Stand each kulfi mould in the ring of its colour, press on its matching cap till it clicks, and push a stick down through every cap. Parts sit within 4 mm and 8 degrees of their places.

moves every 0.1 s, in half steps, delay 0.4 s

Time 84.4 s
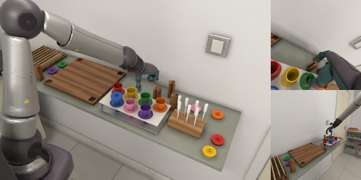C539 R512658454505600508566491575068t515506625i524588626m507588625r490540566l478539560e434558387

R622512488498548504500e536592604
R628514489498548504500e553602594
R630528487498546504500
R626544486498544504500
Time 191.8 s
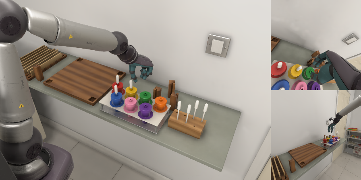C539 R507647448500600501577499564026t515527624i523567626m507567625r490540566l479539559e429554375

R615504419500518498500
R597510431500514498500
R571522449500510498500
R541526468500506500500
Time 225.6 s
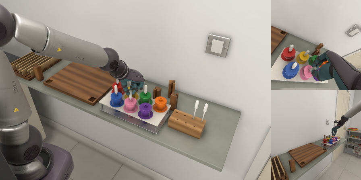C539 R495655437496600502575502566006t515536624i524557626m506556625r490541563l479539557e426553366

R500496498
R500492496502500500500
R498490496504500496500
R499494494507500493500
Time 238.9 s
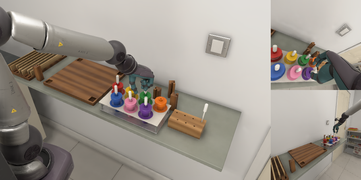C539 R503647433501600498579500562025t515527625i524567625m507567625r491540566l478539560e424552365

hold
hold
hold
R500512500t500506500i500495500m500495500
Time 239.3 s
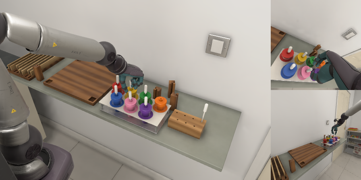C539 R495650437500600500575500566025t515527625i524567625m507567625r491540566l478539560e423552364

R498526500502500502500
R498532500t500506500i500495500m500495500
R500528498t500506500i500494500m500494500
R500518498t500506500i500495500m500495500
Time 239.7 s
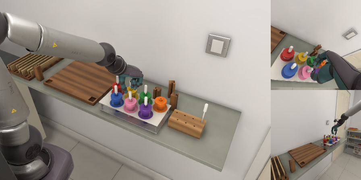C539 R495651437500600500575500566024t515527625i524566625m507567625r491540566l478539560e423552364

Rt500506500i500494500m500494500
Rt500501500m500497500
Rt500504498i499498499m499499499l500500499
Rr500501498l500500498
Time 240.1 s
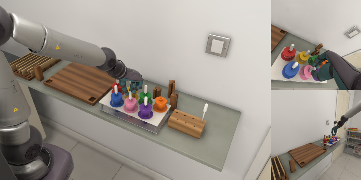C539 R495656437499600501575500566009t515535625i524559626m507559626r491540566l478539560e425552366

hold
Rr500501498l501500498
hold
hold
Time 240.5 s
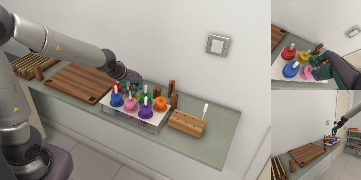C539 R495656437499600501575500566006t515536625i524557626m506557625r491540566l478539559e425552367

Rt500502500i500499500
Rt500500501i500499500m500499500l499500501
R500498498t500498500i500502500m500502500
Rt500496500i500505500m500505500
Rt500490499i500510500m500510500r500500501
Rt500492500i500508500m500508500r500500502l501500501
Ri500504500m500504500
Rr500499501l501500501
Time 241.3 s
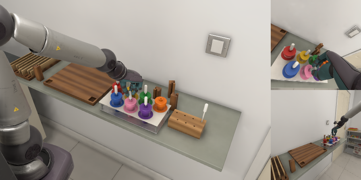C539 R495656437499600501575500566007t514536625i523558626m506558625r491541563l478539557e425552367

Rr500499501l500500501
Rt501500500
R500488500
R500470498
R515452495500502500500
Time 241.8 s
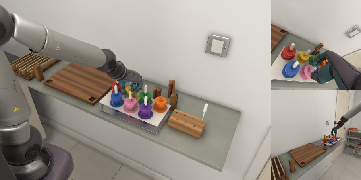C539 R495656437499600501575500566025t514527625i523567626m506567625r491541565l479539559e425552367

R537442488500504500500
R570450481500508500500
R601470476500510500500
R619490472500514500500
R630502471500516500500
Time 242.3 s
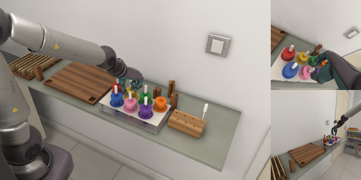C539 R495652437499600501575500566025t515527625i523567626m506567625r491540566l479539559e424552365

R632504467500518500500
R632506467500520500500e576520542
R632504467500520498500
R630504467500520498500
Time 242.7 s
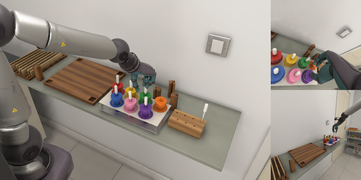C539 R509646434499600501578500562025t515527625i523567626m506567625r491540566l479539559e428553368

R630504467500520498500
R630504467500520500500
R628504469500518500500
R624504470500514498500
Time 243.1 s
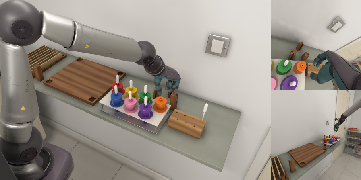C539 R532647429499600500585501553025t515527625i523567626m506567625r491540566l479539559e440556375

R605510472500512498500
R574522479
R544526486
hold
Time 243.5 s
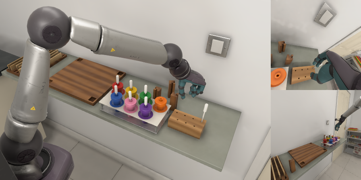C539 R553648424499600500590501543025t515527625i523567626m506567625r491540566l479539559e454562381

hold
hold
hold
hold
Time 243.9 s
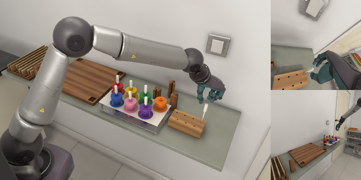C539 R568651420499600500592501539025t515527625i523567626m506567625r491540566l479539559e465569384

hold
R496496500
R494496499
hold
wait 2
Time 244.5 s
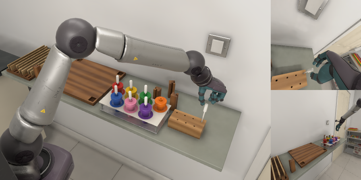C539 R569652420500600500592500539025t515527625i523567626m506567625r491540566l479539559e465569384

R498512498t500506500i500494500m501495500
R500524498500502498500
R500532498t500506500i500494500m500495500
R498528498t500506500i500494500m500495500
Rt500506500i500494500m500495500
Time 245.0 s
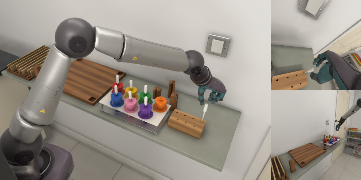C539 R569652420500600500592500539025t515527625i523567626m506567625r491540566l479539559e465569384

R496506498500500500500t500506499i500493499m500495500
R498500498t500502499i500493499m500495500
Rt500504498i500498499m500499499r499500499
Rr499500498l500500498
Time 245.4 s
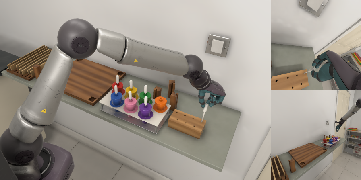C539 R569656420500600500593500538013t515533625i524560626m506561625r491540566l479539559e466570384

R498496498
R498478498r500501498
R496454498
R494430499
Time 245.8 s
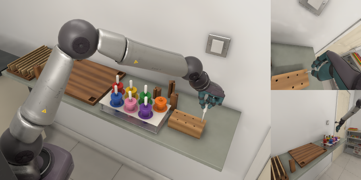C539 R569657420500600500593500538005t515535625i524554626m507557626r490540566l479539559e466570384

R486416503
R458420516500496500500
R425428531500492498500
R395440544500488498500
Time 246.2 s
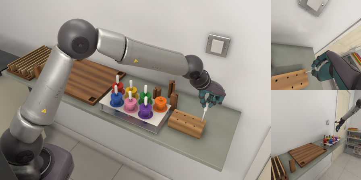C539 R569655420500600500593500538006t515537624i524556626m507558625r490541563l478539557e466570384

R381448548500484498500
R376452550500484498500
R377454548500484498500
R381454548500484498500
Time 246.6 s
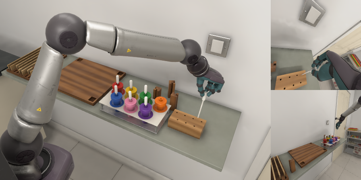C539 R564642422500600500592499539005t515537624i524556626m507558625r490541563l478539557e458565383

R387460545500486498500
R410480535
R437502524500494500500
R467510513
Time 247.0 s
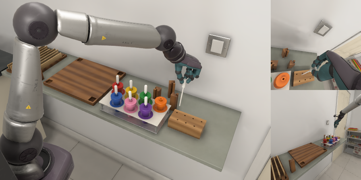C539 R547635430502600500589498546005t515537624i524556626m507558625r490541563l478539557e443558379

hold
hold
hold
hold
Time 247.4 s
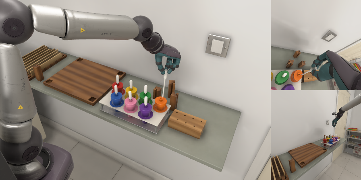C539 R528630438503600501585497553005t515537624i524556626m507558625r490541563l478539557e433554374

hold
hold
R502500498
hold
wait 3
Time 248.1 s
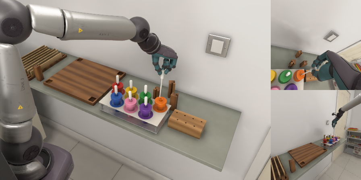C539 R526631439503600501584497553005t515537624i524556626m507558625r490541563l478539557e432554374

R498504496502500496500
R498508496505500492500
R498510496
R498508498
R498508498
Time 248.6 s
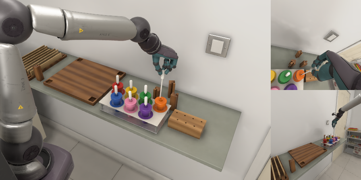C539 R527631439503600501584497553005t515537624i524556626m507558625r490541563l478539557e433554374

R498510498
R500514498
R500514498
R500512498
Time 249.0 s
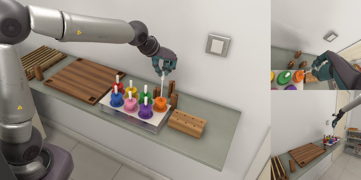C539 R527632438506600503584493553005t515537624i524556626m507558625r490541563l478539557e432554374

hold
hold
hold
hold
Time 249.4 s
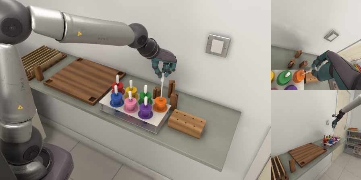C539 R527634438506600503584493553005t515537624i524556626m507558625r490541563l478539557e432554374

R498514498
R500530498
R500554500
R500570500
R498580498
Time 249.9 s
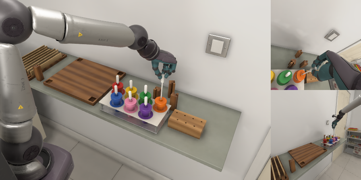C539 R527635438506600503584493553005t515537624i524556626m507558625r490541563l478539557e433554374

R500580498
R500566498
R498550498
R498530498
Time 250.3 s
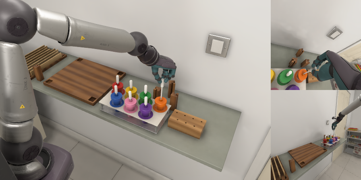C539 R527643439506600503584493553005t515537624i524556626m507558625r490541563l478539557e435555377

hold
hold
hold
Rt501502500l500500499
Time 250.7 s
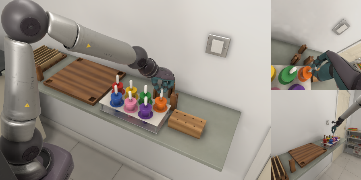C539 R527655439506600503584493553005t515537624i524556626m507558625r490541563l478539557e439557380

Rt500501500i500499500m500499500
Rt500499500i500501500m500501500l500500501
Rt500497500i500504500m500504500l500500501
Rt500495500i500506500m500506500
Rt500485500i500518500m500516500r500500501l501500501
Ri500514500m500512500r500500502
Rm500507500l501500501
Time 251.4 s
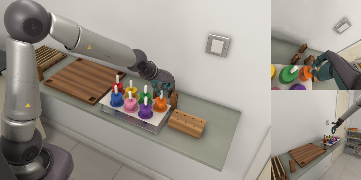C539 R527656439506600503584493553006t515536624i524556626m507558625r490541563l478539557e440557381

Rl500500501
Rr500499501
R500494498i499500500
R498480498
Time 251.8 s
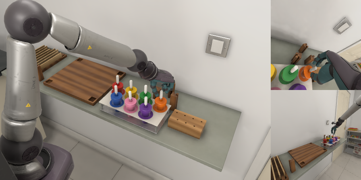C539 R527657439506600503584493553033t515524624i524571626m507572625r490541564l479539558e440557381

R496460496
R485438484
R471426469500498502500
R451432447497496506500
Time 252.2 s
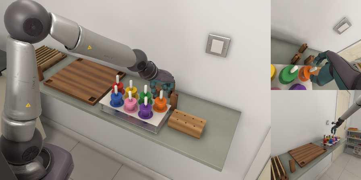C539 R527657439506600503584493553038t515520624i524573626m507573625r490540566l478539559e440557381

R433446427497496508500
R426458418497494508500
R426466420497494508500
R442486438
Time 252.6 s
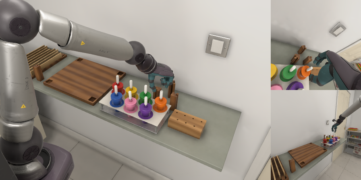C539 R524647436506600503584494554038t515520624i523573626m507573625r490540566l478539559e435555377

R460506458497498506500
R478514478
hold
R498504496
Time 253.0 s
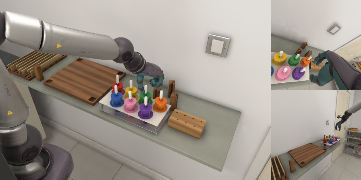C539 R514640425502600502583497556038t515520624i523573626m507573625r490540566l478539559e424552363

hold
hold
hold
R493488507t500505500i500495500m500495500
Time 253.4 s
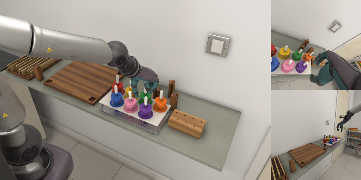C539 R508641419500600500582500557038t515520624i523573626m507573625r490540566l478539559e420552358

R484482520500496500500
R465496545500492498500t500505500i500495500m500495500
R451518565500488500500t500503499m500498499
R440538578500484500500t501514497i499492498m499493498r500500498l501500499
R440546578500484500500t500504499i500497499m500498499r500501500l501500500
R454548560500486500500t501510498i500494499m500495499r500501498l500500498
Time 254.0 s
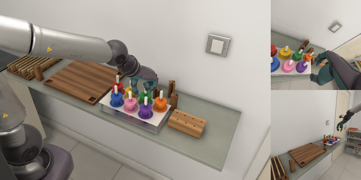C539 R508641420500600500582500557033t515523624i523571626m507571625r490540566l478539559e419552358

R470544537t500494502i501504501m500503502r500500501l500500501
R486532517
Rm500503501
Rm500501500r500500501
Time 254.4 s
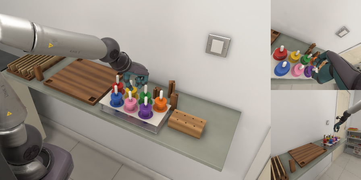C539 R499645432500600500577500563015t515533623i523563624m506564624r490540565l479539559e421552360

R498500500
hold
hold
hold
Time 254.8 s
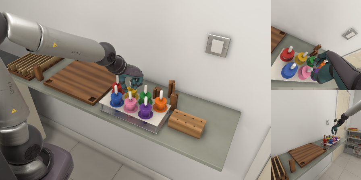C539 R495651437500600500575500566023t515528624i524566625m506566625r490540566l479539560e423552363

R500512498t500506500i500495500m500495500
R500526498
R500532498i500495500m500495500
R500528498t500505500i500495500m500495500
R500518498t500504500i500495500m500495500
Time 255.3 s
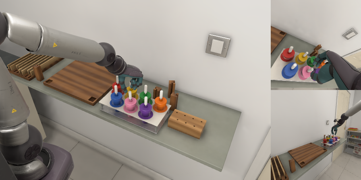C539 R495651437500600500575500566024t515527624i524567625m506567625r490540566l479539560e423552364

Rt500505500i500495500m500495500
Rt499505500i500495500m500495500
Rt500502499i500499499m500499499
Rt500503498i499499499m500499499r500500498l500500499
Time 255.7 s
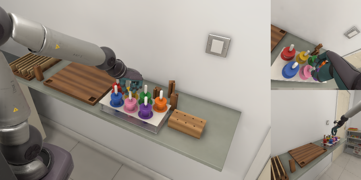C539 R495654437500600500575500566013t515533624i524561625m506561625r490540566l479539560e425552366

Rl500500498
Rr500500497
Rl501501498
hold
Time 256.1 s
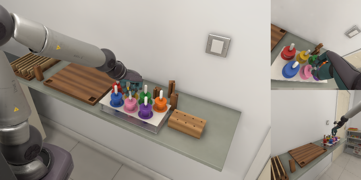C539 R495656437500600500575500566005t515536625i524557626m506556626r490540566l479539560e425552366

hold
R500494498
R500490498
R504490498498500504500
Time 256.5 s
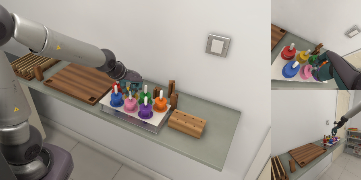C539 R495656437500600500575500566006t515536624i524557625m506557625r490540563l479539557e425552366

R506494501497500510500
hold
hold
R500504498
R500508498
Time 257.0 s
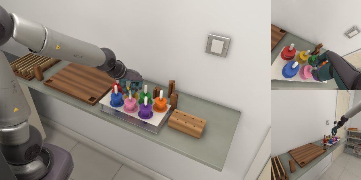C539 R495655437500600500575500566006t515536624i524557625m506557625r490540563l479540557e425552366

hold
hold
hold
hold
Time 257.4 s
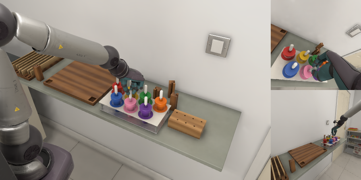C539 R495655437496600499575504566006t515536624i524557625m506557625r490540563l479540557e426552367

hold
R500494498
R498490498
R498490498502500496500
R498494496505500492500
R498498496505500492500
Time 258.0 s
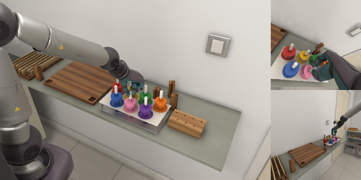C539 R495656437496600499575504566006t515536624i524557625m506557625r490540563l479540557e427553368

hold
R498504498
R500508500
R500508500
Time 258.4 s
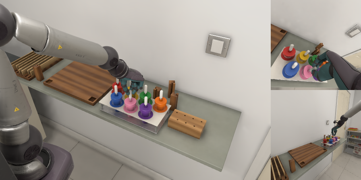C539 R495655437497600499575503566006t515536624i524557625m506557625r490540563l479540557e426552366

hold
hold
hold
Rt501502500
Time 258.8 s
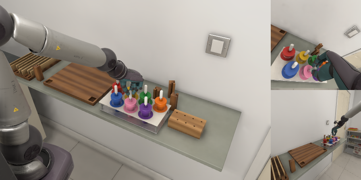C539 R495656437500600501575500566006t515536624i524557625m506557625r490540563l479540557e425552366

Rt500501500i500499500m500499500
Rt500499500i500501500m500501500
Rt500497500i500503500m500504500
Rt500495500i500506500m500506500
Rt500490500i500511500m500512500r500500501l500500501
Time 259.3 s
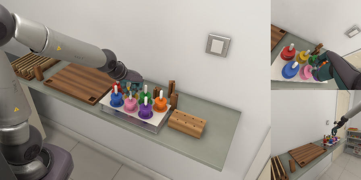C539 R495656437499600501575500566006t515536624i524557625m506557625r490540563l479540557e426552367

Rm500509500r500500502l500500502
Rt500494500
Rr500500502
Rl500499501
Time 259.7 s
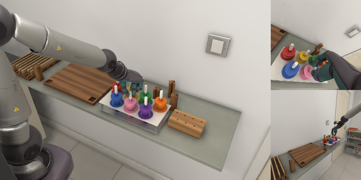C539 R495656437499600501575500566012t515533624i524561625m506561625r490540563l479540557e426552367

hold
hold
R500476498t500496500i500504500m500504500
R503452494
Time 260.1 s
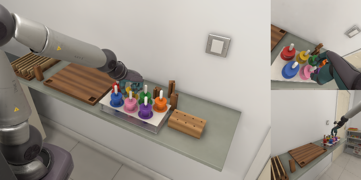C539 R495656437499600501575500566030t515525624i524570625m506569625r490540566l479539559e426552367

R517428474500496500500
R535422449500492500500
R556428423500490500500t500499500
R565442410498488500500
R558470421498490500500
